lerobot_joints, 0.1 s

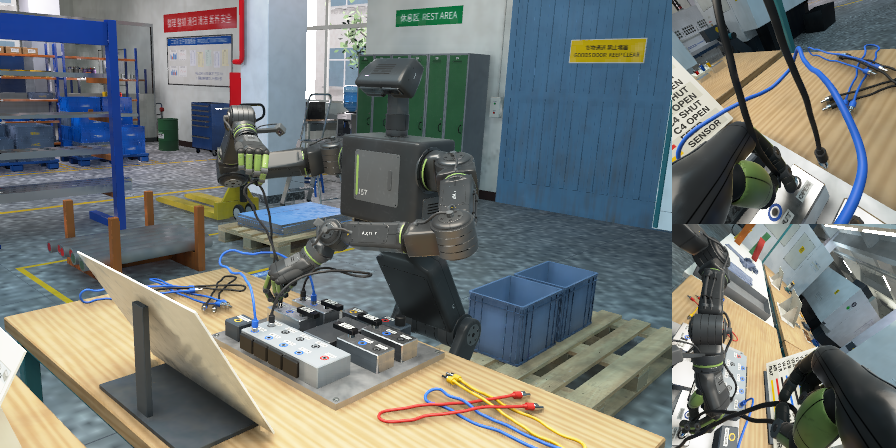R joints 75 43 -45 112 92 -70 -5, 450 -68 357, 19 26 -95, 33 89 31, 0, tips 17 34 107, 19 50 108, 7 45 63, -10 43 56, -22 42 51. L joints 71 37 -94 114 43 -45 65, 430 -6 86, -8 -28 -96, -85 53 -8, 0, tips 4 -56 116, 19 -33 115, 7 -59 126, -10 -43 56, -22 -42 51. Torso joints 451. Base. Camera 1358 1113 612, -69 -69 -23, -71 70 3
{"right_j1.pos": 74.9, "right_j2.pos": 43.2, "right_j3.pos": -45.5, "right_j4.pos": 112.4, "right_j5.pos": 91.6, "right_j6.pos": -70.4, "right_j7.pos": -4.9, "right_grip.pos": 0, "right_thumb_x.pos": 17.1, "right_thumb_y.pos": 34.2, "right_thumb_z.pos": 107.2, "right_index_x.pos": 19.3, "right_index_y.pos": 49.7, "right_index_z.pos": 108.3, "right_middle_x.pos": 6.5, "right_middle_y.pos": 44.6, "right_middle_z.pos": 62.7, "right_ring_x.pos": -10.1, "right_ring_y.pos": 42.8, "right_ring_z.pos": 55.7, "right_little_x.pos": -21.9, "right_little_y.pos": 42.1, "right_little_z.pos": 50.8, "left_j1.pos": 71.4, "left_j2.pos": 37.4, "left_j3.pos": -93.8, "left_j4.pos": 114.1, "left_j5.pos": 42.8, "left_j6.pos": -44.9, "left_j7.pos": 64.6, "left_grip.pos": 0, "left_thumb_x.pos": 4.0, "left_thumb_y.pos": -55.7, "left_thumb_z.pos": 115.9, "left_index_x.pos": 19.3, "left_index_y.pos": -33.4, "left_index_z.pos": 114.6, "left_middle_x.pos": 6.7, "left_middle_y.pos": -58.6, "left_middle_z.pos": 126.0, "left_ring_x.pos": -9.9, "left_ring_y.pos": -42.8, "left_ring_z.pos": 56.0, "left_little_x.pos": -21.7, "left_little_y.pos": -41.6, "left_little_z.pos": 50.8, "t1.pos": 451.5, "forward.pos": 0.0, "left.pos": 0.0, "turn_left.pos": 0.0}

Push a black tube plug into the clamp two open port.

{"right_j1.pos": 75.0, "right_j2.pos": 43.1, "right_j3.pos": -45.5, "right_j4.pos": 112.2, "right_j5.pos": 91.7, "right_j6.pos": -70.5, "right_j7.pos": -5.0, "right_grip.pos": 0, "right_thumb_x.pos": 18.2, "right_thumb_y.pos": 42.4, "right_thumb_z.pos": 102.9, "right_index_x.pos": 21.3, "right_index_y.pos": 41.7, "right_index_z.pos": 102.8, "right_middle_x.pos": 6.5, "right_middle_y.pos": 44.7, "right_middle_z.pos": 63.1, "right_ring_x.pos": -10.2, "right_ring_y.pos": 42.7, "right_ring_z.pos": 55.7, "right_little_x.pos": -21.3, "right_little_y.pos": 41.5, "right_little_z.pos": 51.5, "left_j1.pos": 70.7, "left_j2.pos": 37.0, "left_j3.pos": -94.2, "left_j4.pos": 113.5, "left_j5.pos": 42.5, "left_j6.pos": -44.9, "left_j7.pos": 64.6, "left_grip.pos": 0, "left_thumb_x.pos": 18.5, "left_thumb_y.pos": -74.2, "left_thumb_z.pos": 104.9, "left_index_x.pos": 19.3, "left_index_y.pos": -35.9, "left_index_z.pos": 117.2, "left_middle_x.pos": 4.7, "left_middle_y.pos": -36.6, "left_middle_z.pos": 113.5, "left_ring_x.pos": -10.2, "left_ring_y.pos": -42.3, "left_ring_z.pos": 56.3, "left_little_x.pos": -21.2, "left_little_y.pos": -41.3, "left_little_z.pos": 51.0, "t1.pos": 451.0, "forward.pos": 0.0, "left.pos": -0.1, "turn_left.pos": 0.0}
